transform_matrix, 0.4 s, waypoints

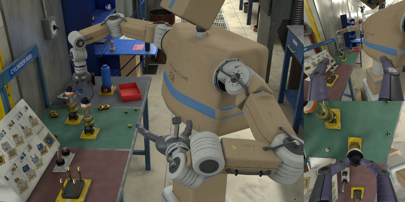R 351 -562 222, -1 0 -100, -88 47 0, 24, tips 0 -19 145, 0 22 146. L 281 256 485, -22 -97 -7, -97 23 -6, 126, tips 0 75 146, 0 -74 147. Base. Camera 640 1047 1013, -34 -82 -46, -92 39 -3
right matrix: -0.474 -0.881 -0.006 0.351 -0.881 0.474 -0.003 -0.562 0.005 0.004 -1.000 0.222; gripper: 0.024; thumb: 0.000 -0.019 0.145; index: 0.000 0.022 0.146
left matrix: -0.070 -0.972 -0.222 0.281 -0.056 0.226 -0.972 0.256 0.996 -0.056 -0.071 0.485; gripper: 0.126; thumb: 0.000 0.075 0.146; index: 0.000 -0.074 0.147
base: 0.000 0.000 0.000

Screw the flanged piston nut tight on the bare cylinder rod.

right matrix: -0.986 -0.169 -0.009 0.351 -0.169 0.986 0.003 -0.560 0.008 0.005 -1.000 0.222; gripper: 0.010; thumb: 0.000 0.002 0.136; index: 0.000 -0.008 0.133
left matrix: -0.071 -0.972 -0.222 0.281 -0.057 0.227 -0.972 0.256 0.996 -0.056 -0.071 0.485
